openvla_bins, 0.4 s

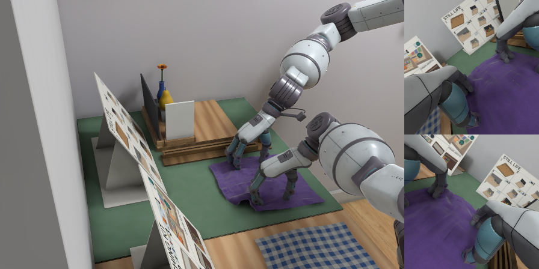R 153 88 1389, -4 86 50, -92 16 -35, 70, tips 21 13 152, 30 103 155, 6 103 155. L 203 178 1237, -4 86 51, 99 -4 15, 63, tips 21 -16 153, 30 -99 154, 6 -100 154. Base. Camera 807, 1 -86 -51

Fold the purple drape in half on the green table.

128 128 128 128 128 128 105 127 133 129 128 124 128 128 124 128 128 128 128 128 128 128 90 128 123 128 128 132 128 128 132 128 128 128 128
